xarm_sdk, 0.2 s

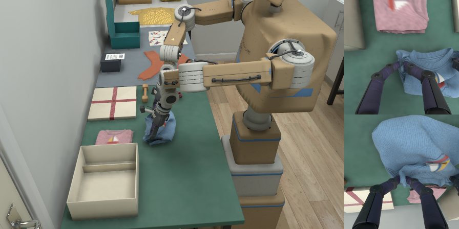R 474 -72 853, 34 10 -94, -4 99 9, 1, tips 0 -7 147, 0 10 148. L 474 75 853, 34 -8 -94, -3 -100 8, 1, tips 0 10 147, 0 -8 148. Base. Camera 393 1047 1694, -1 -80 -60, -100 2 -1
right.set_servo_cartesian([473.7, -71.7, 852.8, 174.3, 19.9, -179.8])
right.set_gripper_position(6)
right.move_thumb(0.0, -7.2, 147.1)
right.move_index(0.0, 10.3, 147.9)
left.set_servo_cartesian([474.2, 75.3, 852.9, 175.4, -19.9, -0.1])
left.set_gripper_position(8)
left.move_thumb(0.0, 9.6, 147.0)
left.move_index(0.0, -8.2, 147.8)
base.move(0.0, 0.0, 0.0)

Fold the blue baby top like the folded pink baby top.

right.set_servo_cartesian([482.0, -72.0, 852.2, 174.3, 19.9, -179.8])
right.set_gripper_position(0)
right.move_thumb(0.0, 10.8, 137.3)
right.move_index(0.0, -16.9, 134.1)
left.set_servo_cartesian([480.6, 76.8, 852.4, 175.4, -20.0, -0.2])
left.set_gripper_position(0)
left.move_thumb(0.0, -8.9, 138.1)
left.move_index(0.0, 18.3, 133.1)
